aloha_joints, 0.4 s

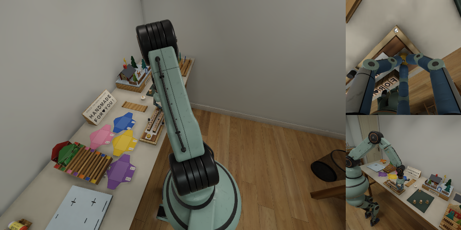R joints 58 41 101 11 34 95, 248 -441 53, 0 -1 -100, -95 -31 0, 10, tips 0 -11 145, 13 7 146, -11 8 145. Torso joints 283. Base. Head -73 51. Camera -7 138 728, 18 -61 -77, -96 -29 0
[1.015, 0.713, 1.763, 0.191, 0.597, 1.656, 0.07, 0.000, -0.011, 0.145, 0.013, 0.007, 0.146, -0.011, 0.008, 0.145, 0.283, 0.000, 0.000, 0.000, -1.279, 0.882]

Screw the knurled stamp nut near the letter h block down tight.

[1.015, 0.706, 1.765, 0.192, 0.604, 1.547, 0.00, 0.000, -0.014, 0.144, 0.011, 0.006, 0.143, -0.010, 0.006, 0.143, 0.282, 0.000, 0.000, 0.000, -1.277, 0.882]
